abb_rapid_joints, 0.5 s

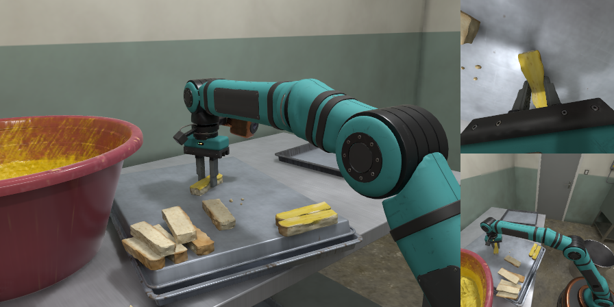R joints -39 34 58 0 87 62, 784 582 76, 0 0 -100, 39 92 0, 26. Camera -231 387 442, 95 12 -27, 12 -99 -3
MoveAbsJ [-38.8,34.5,58.0,0.0,87.3,61.7], vmax, fine, tool0;
g_MoveTo 25.8;

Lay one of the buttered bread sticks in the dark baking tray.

MoveAbsJ [-38.9,34.9,52.8,0.0,92.2,61.7], vmax, fine, tool0;
g_MoveTo 25.4;
